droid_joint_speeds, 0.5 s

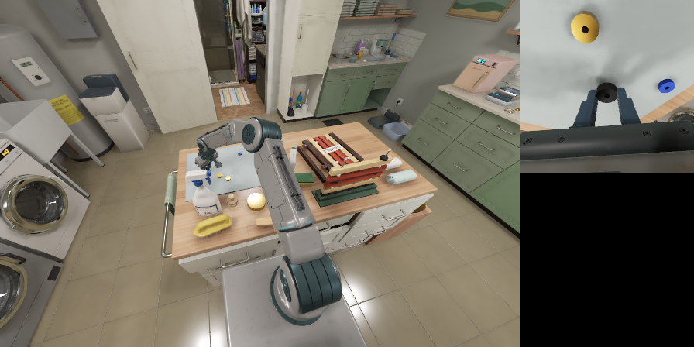R joints -1 62 34 73 -36 36 2, 714 258 37, 26 22 -94, -63 78 1, 27. Torso joints 595. Base. Head -14 48. Camera 1 131 725, 65 -16 -74, -24 -97 0

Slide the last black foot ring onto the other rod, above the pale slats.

[0.13, -0.50, -0.11, 0.47, 0.13, -0.06, 0.38, 0.84, 0.000, 0.000, 0.000, 0.000, 0.00, 0.00]
